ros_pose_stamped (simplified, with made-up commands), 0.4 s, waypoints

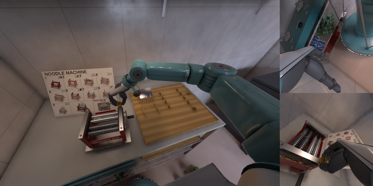R 496 -16 974, 0 1 -100, 37 93 1, 19, tips 15 29 124, 24 64 126, 6 62 125. L 25 337 610, -38 27 -89, -88 21 43, 96, tips 15 12 123, 21 -106 124, 4 -106 125. Base. Head -17 43. Camera 150 -24 1360, 69 -22 -69, -30 -95 0
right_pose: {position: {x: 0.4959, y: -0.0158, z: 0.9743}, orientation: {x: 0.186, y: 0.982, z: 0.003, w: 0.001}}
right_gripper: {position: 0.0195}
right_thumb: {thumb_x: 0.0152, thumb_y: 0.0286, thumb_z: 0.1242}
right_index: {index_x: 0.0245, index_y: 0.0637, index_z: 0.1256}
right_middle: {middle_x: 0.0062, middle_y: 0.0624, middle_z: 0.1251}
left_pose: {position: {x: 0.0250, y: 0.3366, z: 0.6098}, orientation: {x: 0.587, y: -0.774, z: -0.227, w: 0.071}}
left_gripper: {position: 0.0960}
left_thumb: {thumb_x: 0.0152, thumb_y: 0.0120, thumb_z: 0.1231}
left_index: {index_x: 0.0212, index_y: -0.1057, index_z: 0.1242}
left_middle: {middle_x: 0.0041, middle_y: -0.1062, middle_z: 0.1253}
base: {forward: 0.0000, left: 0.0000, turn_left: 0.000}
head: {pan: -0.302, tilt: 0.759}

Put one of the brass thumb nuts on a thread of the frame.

right_pose: {position: {x: 0.4947, y: -0.0160, z: 0.9728}, orientation: {x: 0.471, y: 0.882, z: -0.001, w: 0.000}}
right_gripper: {position: 0.0045}
right_thumb: {thumb_x: 0.0179, thumb_y: 0.0389, thumb_z: 0.1211}
right_index: {index_x: 0.0232, index_y: 0.0568, index_z: 0.1237}
right_middle: {middle_x: 0.0060, middle_y: 0.0595, middle_z: 0.1235}
left_pose: {position: {x: 0.0252, y: 0.3364, z: 0.6099}, orientation: {x: 0.587, y: -0.774, z: -0.227, w: 0.071}}
left_thumb: {thumb_x: 0.0151, thumb_y: 0.0120, thumb_z: 0.1231}
